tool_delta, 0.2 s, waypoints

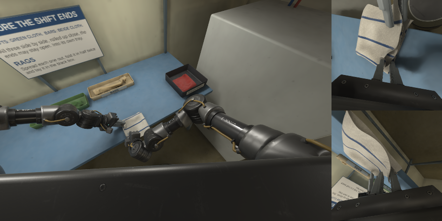R -217 644 229, -53 63 57, -10 62 -78, 18. L -284 647 313, 44 85 30, -70 53 -47, 17. Base. Head -3 57. Camera 671, 0 84 54, 100 0 0

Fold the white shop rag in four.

R499498498501501500508 L500499499500501501513 B500500500 E497500
